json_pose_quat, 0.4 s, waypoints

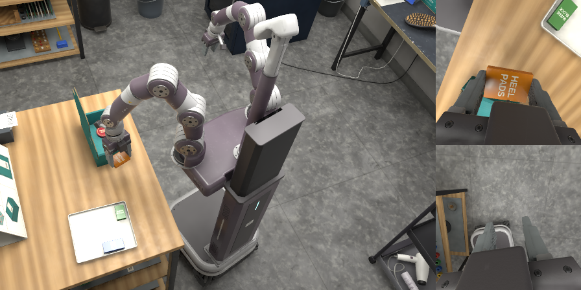R 509 -263 937, 17 0 -98, 0 -100 0, 44. L 211 400 932, -15 1 -99, -8 100 2, 68. Base. Camera -656 839 2400, 39 -44 -81, -61 -78 13
{"right": {"position": [0.509, -0.263, 0.937], "rotation": [0.000, 0.996, -0.001, 0.087], "gripper": 0.044}, "left": {"position": [0.211, 0.400, 0.932], "rotation": [0.075, 0.041, -0.996, -0.007], "gripper": 0.068}, "base": [0.000, 0.000, 0.000]}

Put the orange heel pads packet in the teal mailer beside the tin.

{"right": {"position": [0.509, -0.262, 0.937], "rotation": [0.001, 0.996, -0.001, 0.087]}, "left": {"position": [0.330, 0.380, 0.914], "rotation": [0.070, -0.085, -0.994, -0.009], "gripper": 0.066}}
